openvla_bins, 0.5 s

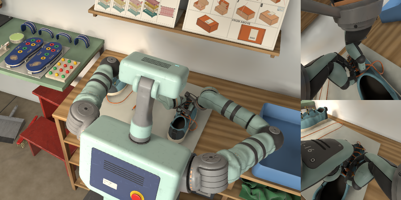R 163 68 1402, -56 68 47, 30 -36 88, 0, tips 15 31 90, 17 46 92, 6 36 54. L 145 53 1404, 7 68 73, -41 68 -60, 0, tips 15 -32 90, 16 -43 91, 6 -38 53. Base. Camera 1123, 5 -72 -70

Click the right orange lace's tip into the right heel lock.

128 128 128 128 128 128 0 128 128 128 128 128 128 128 129 128 128 128 128 128 128 128 0 128 128 128 128 128 128 128 128 128 128 128 128
